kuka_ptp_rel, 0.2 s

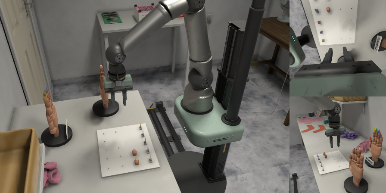R joints -8 8 5 114 -1 58 104, 446 90 176, 0 0 -100, 100 -2 0, 34. Torso joints 416. Camera 561 989 841, -20 -79 -58, -97 24 0

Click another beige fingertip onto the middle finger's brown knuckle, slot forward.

PTP_REL {A1 -3.73, A2 2.13, A3 1.92, A4 1.29, A5 -0.87, A6 -3.27, A7 6.64}
